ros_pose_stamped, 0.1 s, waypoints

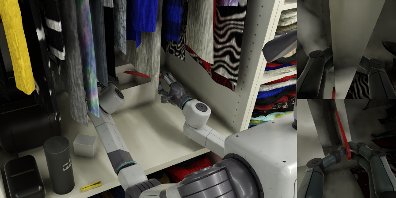R 777 6 175, 96 21 16, -13 -13 98, 0, tips 0 -8 143, 12 9 145, -12 10 145. L 919 179 189, 97 -24 -3, 5 7 100, 0, tips 0 8 145, 12 -8 146, -12 -8 146. Camera -199 585 910, 70 -39 -60, -46 -89 4
right_pose: {position: {x: 0.7766, y: 0.0064, z: 0.1750}, orientation: {x: 0.431, y: 0.483, z: 0.617, w: 0.447}}
right_gripper: {position: 0.0003}
right_thumb: {thumb_x: 0.0000, thumb_y: -0.0081, thumb_z: 0.1430}
right_index: {index_x: 0.0115, index_y: 0.0089, index_z: 0.1450}
right_middle: {middle_x: -0.0115, middle_y: 0.0096, middle_z: 0.1449}
left_pose: {position: {x: 0.9189, y: 0.1789, z: 0.1891}, orientation: {x: 0.546, y: 0.464, z: 0.406, w: 0.568}}
left_gripper: {position: 0.0000}
left_thumb: {thumb_x: 0.0000, thumb_y: 0.0081, thumb_z: 0.1451}
left_index: {index_x: 0.0115, index_y: -0.0076, index_z: 0.1464}
left_middle: {middle_x: -0.0115, middle_y: -0.0076, middle_z: 0.1463}

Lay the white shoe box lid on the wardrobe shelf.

right_pose: {position: {x: 0.7764, y: 0.0063, z: 0.1754}, orientation: {x: 0.431, y: 0.482, z: 0.617, w: 0.448}}
right_gripper: {position: 0.0000}
right_thumb: {thumb_x: 0.0000, thumb_y: 0.0057, thumb_z: 0.1364}
right_index: {index_x: 0.0115, index_y: -0.0056, index_z: 0.1375}
right_middle: {middle_x: -0.0115, middle_y: -0.0078, middle_z: 0.1353}
left_pose: {position: {x: 0.9152, y: 0.1787, z: 0.2094}, orientation: {x: 0.524, y: 0.436, z: 0.430, w: 0.591}}
left_thumb: {thumb_x: 0.0000, thumb_y: -0.0139, thumb_z: 0.1325}
left_index: {index_x: 0.0115, index_y: 0.0095, index_z: 0.1378}
left_middle: {middle_x: -0.0115, middle_y: 0.0086, middle_z: 0.1385}
